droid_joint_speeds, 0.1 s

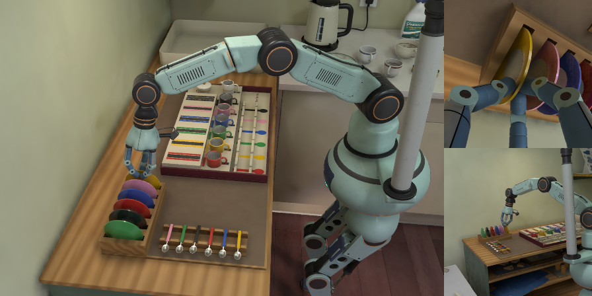R joints -18 50 53 9 61 -75, 654 257 116, 12 22 -97, 1 97 22, 6, tips 0 -12 147, 8 6 148, -10 6 147. Torso joints 304. Base. Camera 315 1126 940, 9 -77 -63, -99 -12 0

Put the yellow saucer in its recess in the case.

[0.00, -0.01, -0.01, 0.00, 0.02, 0.00, 1.00, 0.000, 0.047, -0.012, -0.041, -0.026, -0.020, 0.013, -0.005, -0.023, 0.000, 0.000, 0.000, 0.00]
